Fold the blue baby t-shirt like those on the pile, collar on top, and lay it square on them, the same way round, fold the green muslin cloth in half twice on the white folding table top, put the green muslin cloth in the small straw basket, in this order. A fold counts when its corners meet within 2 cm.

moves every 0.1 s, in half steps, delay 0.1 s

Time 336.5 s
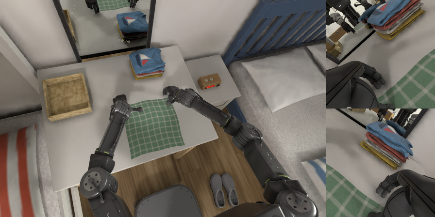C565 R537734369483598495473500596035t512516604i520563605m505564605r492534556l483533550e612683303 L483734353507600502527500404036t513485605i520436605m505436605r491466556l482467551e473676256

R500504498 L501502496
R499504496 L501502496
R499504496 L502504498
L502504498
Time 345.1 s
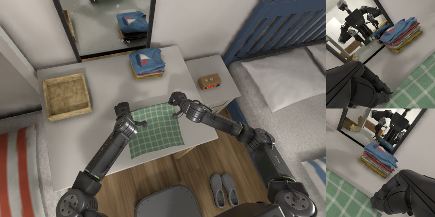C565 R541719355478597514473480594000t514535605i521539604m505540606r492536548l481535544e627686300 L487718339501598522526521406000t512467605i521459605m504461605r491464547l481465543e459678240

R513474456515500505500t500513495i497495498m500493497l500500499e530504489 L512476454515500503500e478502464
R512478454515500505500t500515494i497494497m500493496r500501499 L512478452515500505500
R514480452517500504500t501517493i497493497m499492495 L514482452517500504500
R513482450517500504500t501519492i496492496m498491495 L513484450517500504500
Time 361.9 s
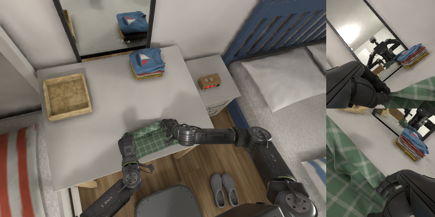C565 R536734323493599491463505593039t513514605i520566605m505565605r492534556l483533550e624685301 L493712308491578561521562424000t512467605i521459605m504461605r491464547l481465543e450685207

hold
hold
hold
R502502500t500507500i500494500m500495501
R500502502i500488500m500489501
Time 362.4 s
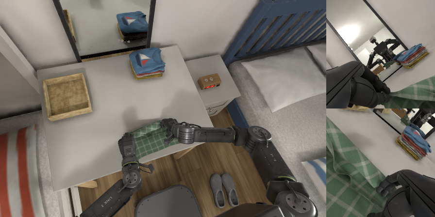C565 R536734323494599489463508592039t513514605i520565605m505565605r492534556l483533550e623685302 L493712308491578561521562424000t512467605i521459605m504461605r491464547l481465543e450685207

R499500504t500507500
R499500504t500505500i500494500m500495500
R499500504t500505500i500498500m500497500
R499500506t500504499i500497499m500498499
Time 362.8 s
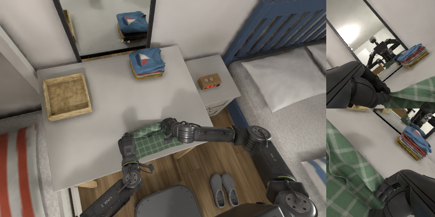C565 R535734324494599489463508592021t513521605i520554606m505555605r492534556l483533550e623684302 L493712308491578561521562424000t512467605i521459605m504461605r491464547l481465543e450685207

R499500506t501510497i499493498m500494498r500500498l500500499
R497502507t501516495i499490497m499491497l500500498
Rt501513496m499493498r500500497
R499502504t500507498l501500498
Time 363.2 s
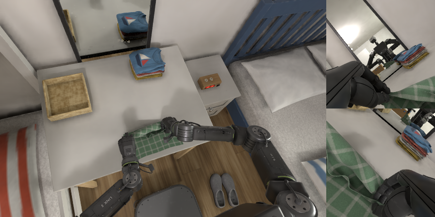C565 R535735325494599488463509592000t514534602i519546603m505547603r492534554l482533549e622684302 L493712308491578561521562424000t512467605i521459605m504461605r491464547l481465543e450685207

Rt500500501i500499500m500500501r500500498l501500498
Rt500497501i500500501m501501501r500500498
Rt500496501m501501501r500500498l500500498
Rt499496501r500500498
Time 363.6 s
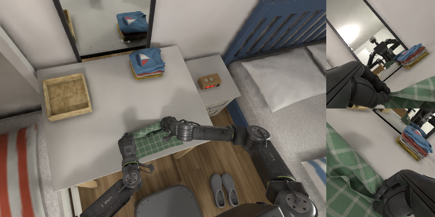C565 R535735326494599488463509592000t514534602i519546604m505546603r492534552l483533546e622684302 L493712308491578561521562424000t512467605i521459605m504461605r491464547l481465543e450685207

Rt499497501m500501501r499501499l500501499
Rt499497501i500501500m500502501l500501500
Ri500501501r500501501l500501501
Rt500498501m500502501r500500502l500500502
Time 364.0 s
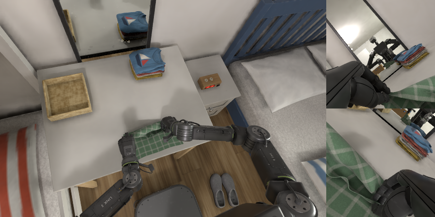C565 R535735326494599488463509592004t513530603i519546604m505546604r491534550l482534545e622684302 L493712308491578561521562424000t512467605i521459605m504461605r491464547l481465543e450685207

Rt500498501r500500502
Rr500500502l500499502
Rt500501500m500500501
R500500500t501507498i500497499m500498500
R500500502t501513496i499494498m500495499r500500498l500501499
Rt502516494i499492497m500493497l501501498
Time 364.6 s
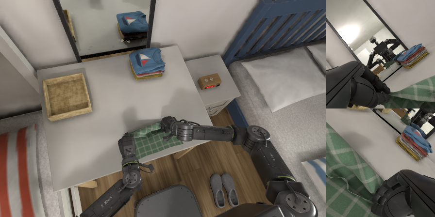C565 R535735326494599488463509592004t513530604i519546605m505546604r492534553l482533548e622684302 L493712308491578561521562424000t512467605i521459605m504461605r491464547l481465543e450685207

R500498502
R500498502t501512495r500500498l501501498
Rr500500498l500500498
Rt501512495i498493497m499495498r500500498
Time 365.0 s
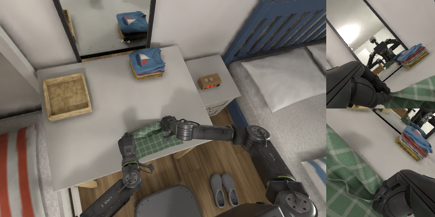C565 R534735326494599488463509592000t513535602i520544604m506543603r492534551l483534546e622684302 L493712308491578561521562424000t512467605i521459605m504461605r491464547l481465543e450685207

R500498500r500500498l500500498
hold
Rr500501498
Rl500501499
hold
Rr499501499
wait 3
R502496498502500502500
R503494497507500503500
